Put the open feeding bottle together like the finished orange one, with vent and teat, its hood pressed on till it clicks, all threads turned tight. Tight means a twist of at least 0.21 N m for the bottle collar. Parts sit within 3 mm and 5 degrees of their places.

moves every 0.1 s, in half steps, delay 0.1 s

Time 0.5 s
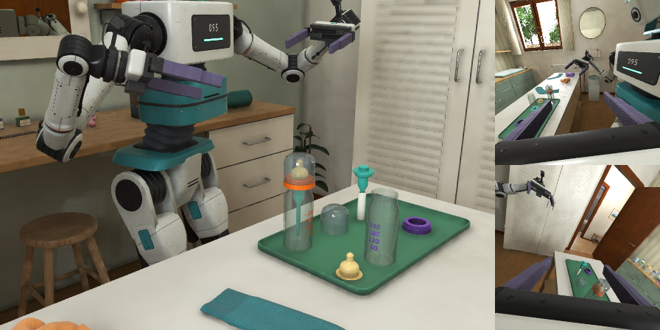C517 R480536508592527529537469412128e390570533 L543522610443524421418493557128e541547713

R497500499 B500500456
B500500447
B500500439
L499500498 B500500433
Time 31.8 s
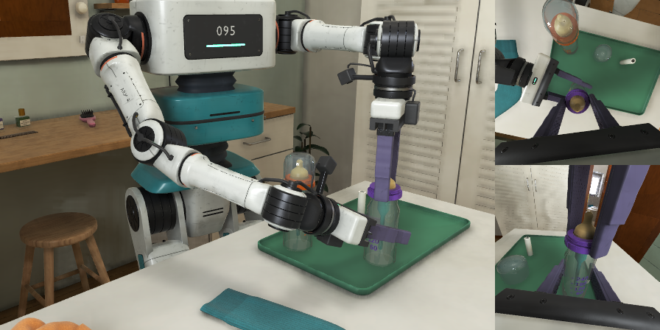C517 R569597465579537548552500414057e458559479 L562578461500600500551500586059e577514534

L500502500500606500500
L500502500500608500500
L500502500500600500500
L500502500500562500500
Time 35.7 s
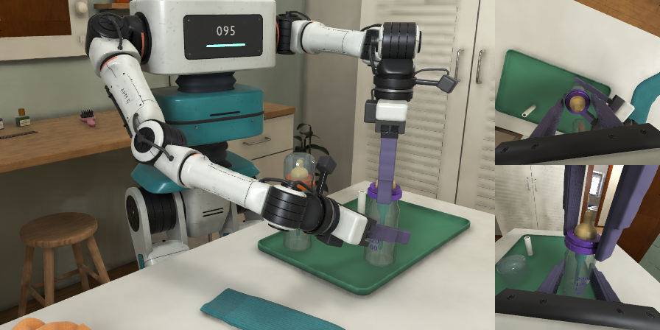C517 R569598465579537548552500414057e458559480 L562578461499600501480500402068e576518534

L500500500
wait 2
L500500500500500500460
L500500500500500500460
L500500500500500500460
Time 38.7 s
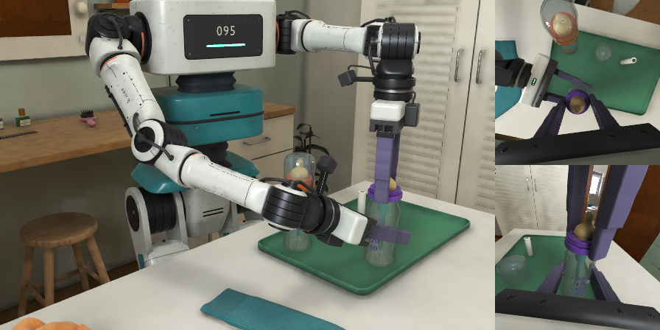C517 R569597465579537548552500414057e458559480 L562579461499600500549501587059e577515535

L501500502500562500500
L501500502500550500500
L500500500500540500500
L500500500502528499500
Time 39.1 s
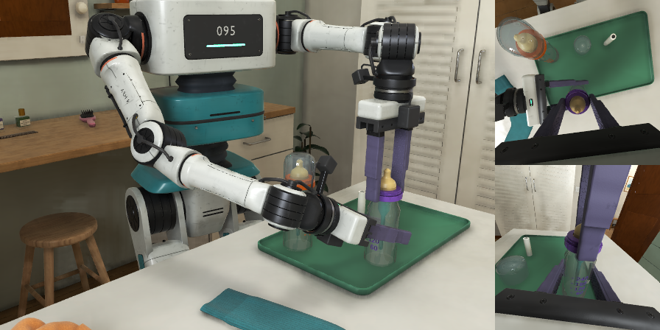C517 R569597465580537547551500414057e458560480 L562579461499600500581501559059e577515535

L500500500502514499500
hold
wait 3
L499500503
hold
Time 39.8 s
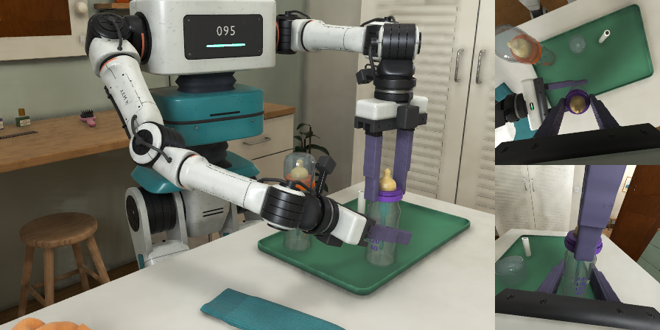C517 R569598464581537546550500413057e457560480 L562579460499600500585501553059e576515534

hold
L499500503500506500517
hold
hold
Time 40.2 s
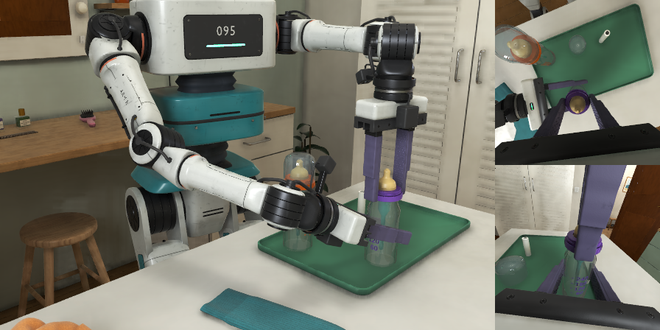C517 R569597464581537546550499413057e457561480 L562579461499600500585501553059e577515535

hold
hold
hold
L499494498
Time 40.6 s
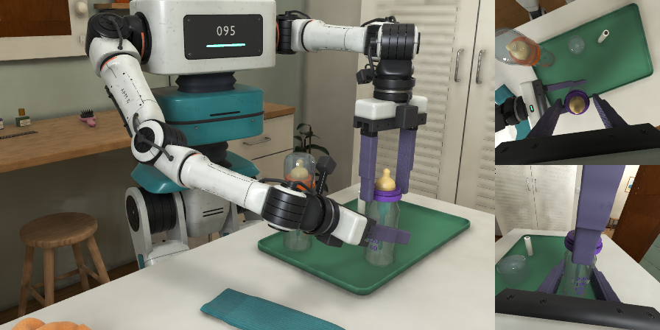C517 R569598465579537548552500414057e458559480 L562579461499600500586501551076e577515535

L499470498500498500500
L499448503501492502500
L493448522505476504500
L485460541511458508500
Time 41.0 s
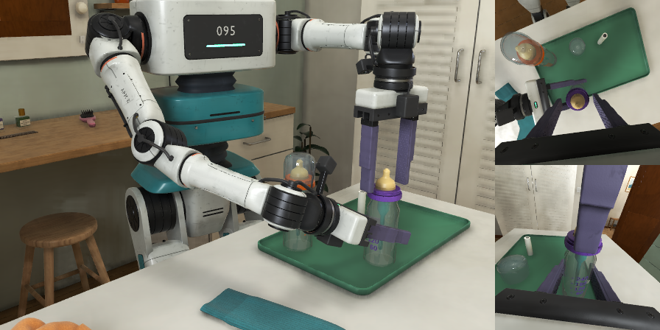C517 R569598465579537548552500414057e458559480 L562573461499600500585501553076e577512535

L477480552513446511500
L476498553514438515500
L476512553514434518500
L475518551510434520500
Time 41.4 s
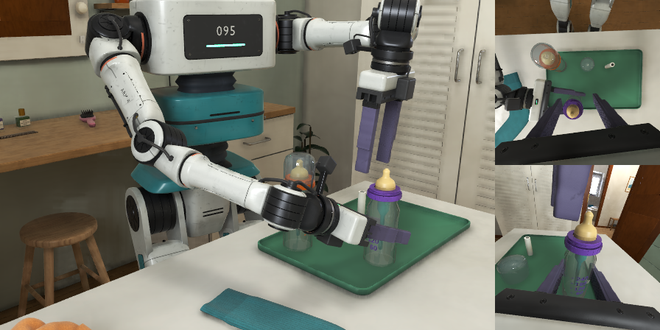C517 R569598465579537548552500414057e458559480 L557567471490599506558501581076e582511539

L475518547508436520500
L475520544506436521500
L476524541502434521500
L477528539499434521500
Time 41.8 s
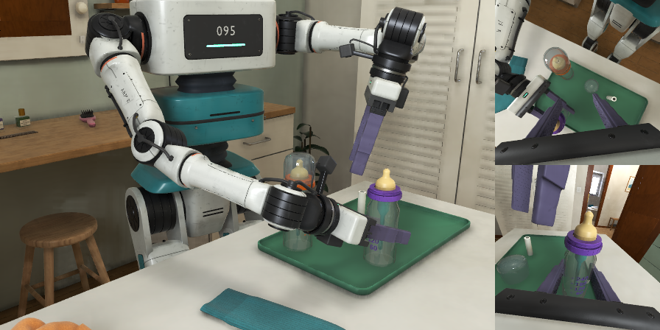C517 R569598465579537548552500414057e458559480 L552572482472596502511501599076e592518552

L480530535498436521500
L482534531496436522500
L484538526492434520500
L489540522491436518500
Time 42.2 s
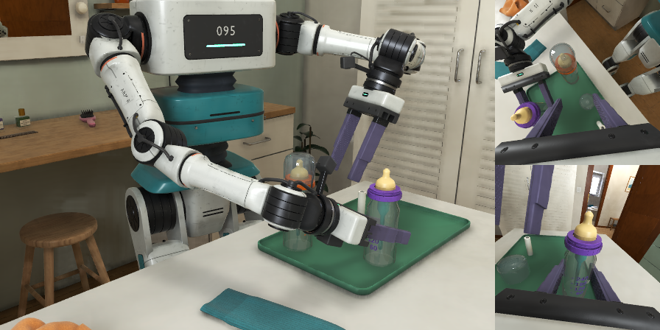C517 R569598465579537548552500414057e458559480 L547578490461591483462501592076e600526571

L492542515489438517500
L496542509489444514500
L496540506493464508500
L497536504496486505500
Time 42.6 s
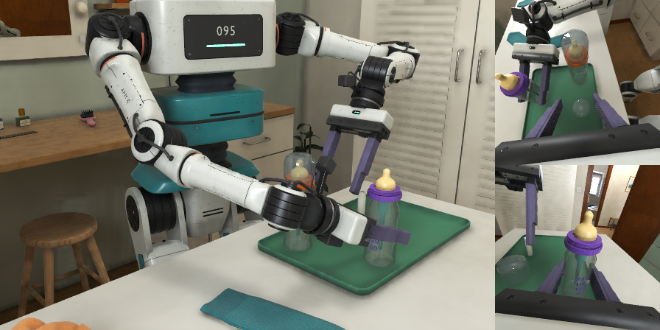C517 R569598465579537548552500414057e458559480 L546588493465583458424501565076e602531590

R500500500 L501522502499496503500
hold
L500500500
hold
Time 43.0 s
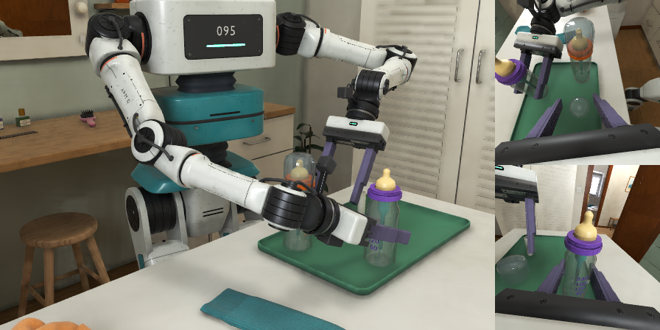C517 R569598465579537548552500414057e458559480 L545592494466582454419500559076e602533592

L500502500
L499518503
L499536503
L499550503
L499554503
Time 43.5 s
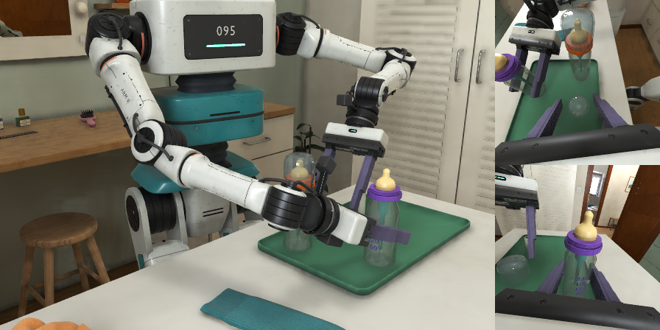C517 R569598465579537548552500414057e458559480 L545598494466582454420500559076e601534592

L499544503
L500528500
L500514500
hold
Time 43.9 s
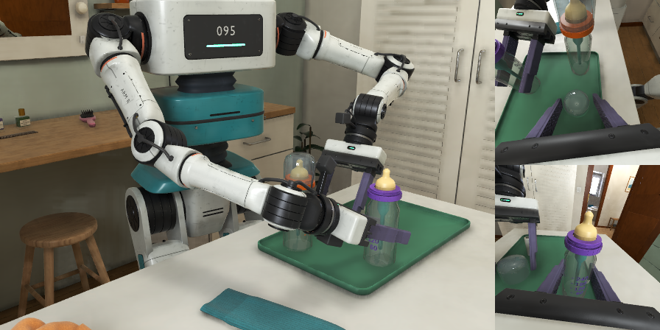C517 R569598465579537548552500414057e458559480 L545606495466582454420500560076e600538593

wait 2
L500500500500500500460
L500500500500500500460
L500500500500500500460
hold
L500500500500500500460
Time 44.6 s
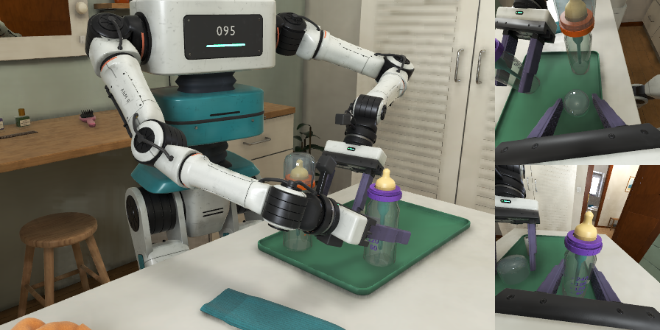C517 R569598465579537548552500414057e458559480 L545606495466582454420500559062e600538592

L502500499499500498490
L502486499499496498490
L500464500502492499490
L504436498504486500490
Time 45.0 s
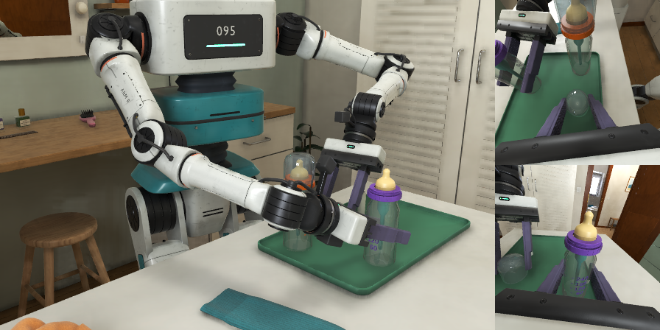C517 R569598465579537548552500414057e458559480 L545604495467582453418500558052e600538593

L506418495504482498490
L507408487505478497500e510462477
L510406479505478497500e509462464
L513410473505480497500
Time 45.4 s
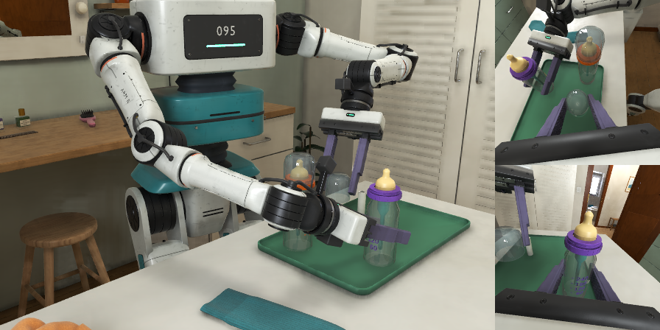C517 R569598465579537548552500414057e458559480 L547585492476584452411500545052e602532590

L516414465505478497500
L521418453505478497500
L525426444505478497500
L528436436504478500500
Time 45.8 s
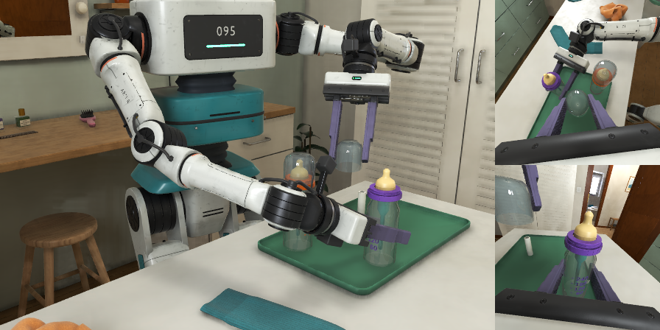C517 R569598465579537548552500414057e458559480 L551567484485586452405500530052e602525579

L530446426504478498500
L535464419504478498500
L537484414504478498500
L531514425504482498500
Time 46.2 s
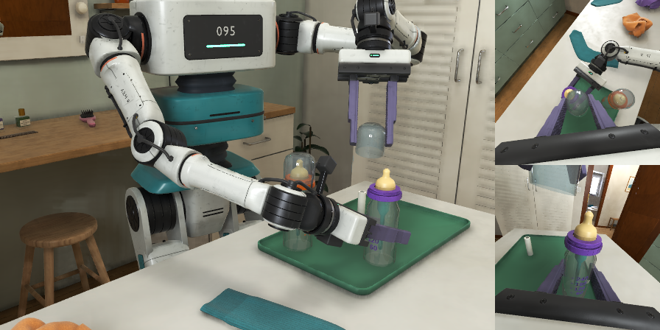C517 R569598465579537548552500414057e458559480 L558557467493589454401499513052e598519563

L522548451501488497500
L511560474
L504550491497498499500
L502532499
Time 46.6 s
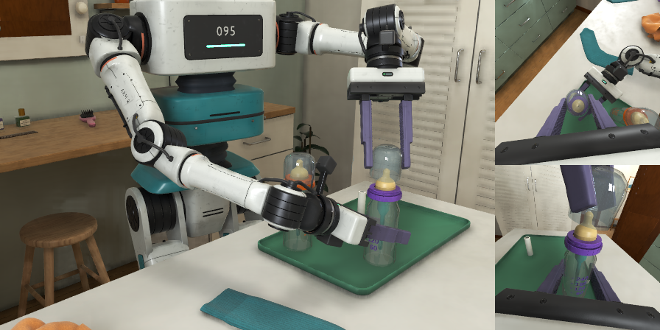C517 R569598465579537548552500414057e458559480 L561566457497589455400500506053e593521555

L501514502500500500490
L500504500500500500490
L500502500500500500490
L500500500500500500490
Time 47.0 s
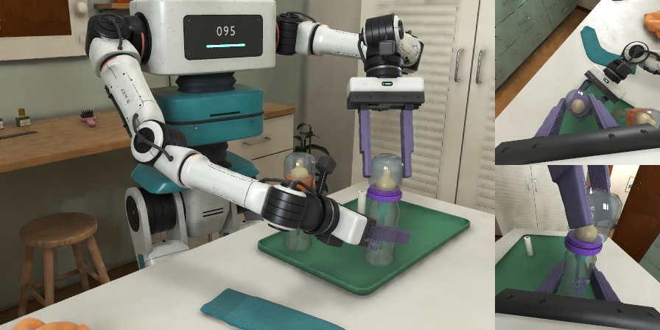C517 R569598465579537548552500414057e458559480 L562569457498589455400500506057e593523555

L500500500500500500490
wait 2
L501502502498500501500
L502506504
L501508502
L498506501
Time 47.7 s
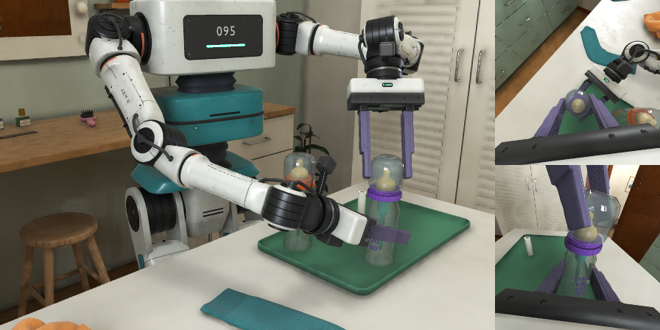C517 R569598465579537548552500414057e458559480 L562569458497589454400500505059e594524556

L499504503
L500504504
L501502506
L502502508498500501500
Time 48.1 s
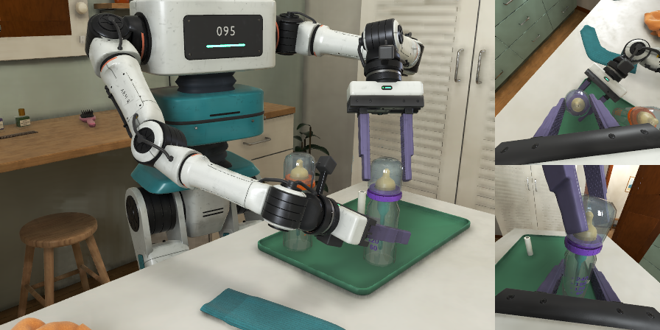C517 R569598465579537548552500414057e458559480 L562570458497589454400500506059e594524557

L502502508492500502500
L501504506487500500500
L500504504485500501500
L499506503487500500500e510508529
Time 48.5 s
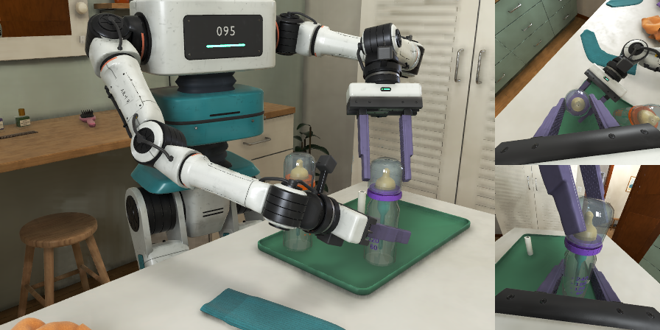C517 R569598465579538548552499415057e458560480 L562571459497585447400500506059e596526561

L500508500492500502500
L499508498
L499506498
L499506498502500499500
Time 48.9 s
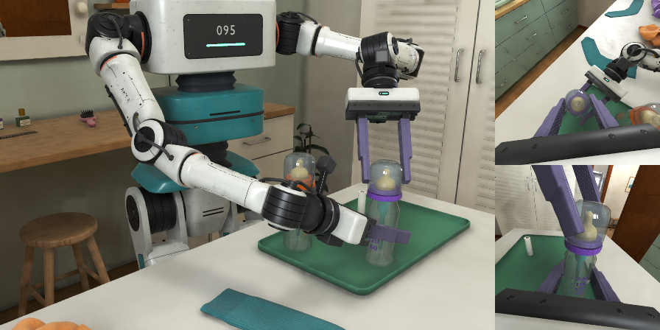C517 R569598465580537548552500414057e458559480 L562571459496581441400500506059e597528565

hold
hold
L500510500
L500516500
L500522500
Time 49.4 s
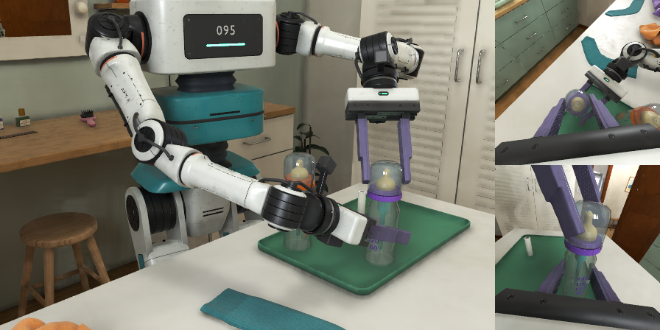C517 R569598465580537548552500414057e458559480 L562572459497581442400500506059e597528565

L500528500
L501532502
L501536502
L501536502
